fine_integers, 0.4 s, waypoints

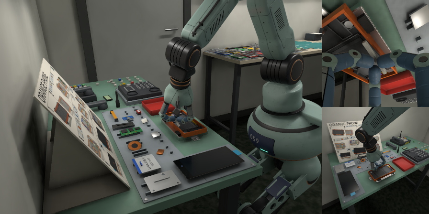R 427 8 42, -5 -33 -94, 51 -82 26, 6, tips 0 -11 132, 10 6 132, -9 4 132. Base. Camera 739 673 394, -33 -86 -38, -92 38 -4
42696,796,4238,27275,7335,-2002,599,0,-1132,13225,983,584,13241,-934,416,13160,0,0,0

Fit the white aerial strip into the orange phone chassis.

42638,780,3449,27276,7100,-2884,299,0,-1053,13137,751,416,13120,-773,418,13073,-18,60,6
